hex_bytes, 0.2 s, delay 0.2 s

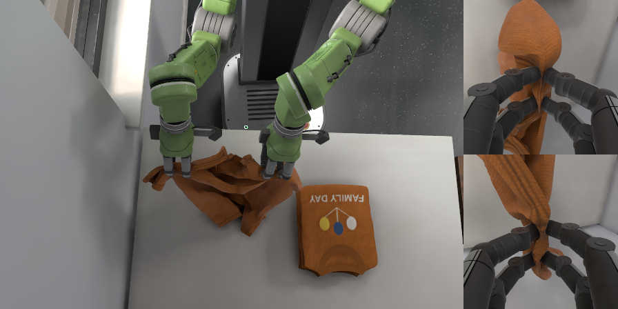R -117 914 205, -5 93 -37, 0 -37 -93, 0, tips 17 -6 148, 18 10 148, -18 6 148, -18 -9 148. L 92 914 199, -12 93 -35, 2 -36 -93, 0, tips 18 9 146, 18 -7 146, -18 -9 147, -18 7 147. Base. Camera 1203, 0 97 25, 100 0 0

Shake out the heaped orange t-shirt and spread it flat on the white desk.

7E58EC71977882A7F5FFF80080080080080080080080080080080080080F8E970374B826807FFF800800800800800800800800800800800800800800800
